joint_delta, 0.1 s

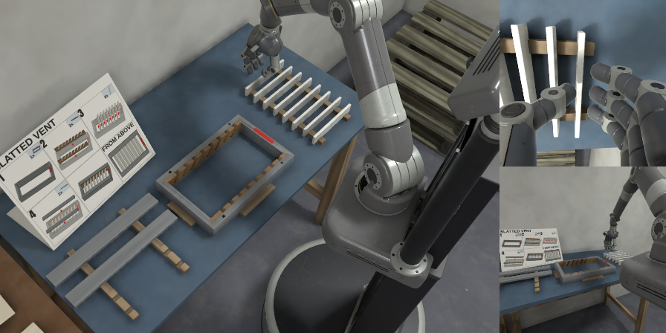R joints 37 40 3 89 -14 54 -35, 584 -357 91, 9 -2 -100, 96 -25 9, 15, tips 0 -20 176, 30 18 178, 0 18 178, -30 18 178. Torso joints 730. Camera 76 880 1392, 22 -54 -81, -89 -46 6

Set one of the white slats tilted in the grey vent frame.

R499504500507505481507501t500500501i500500500m500500500r500500500
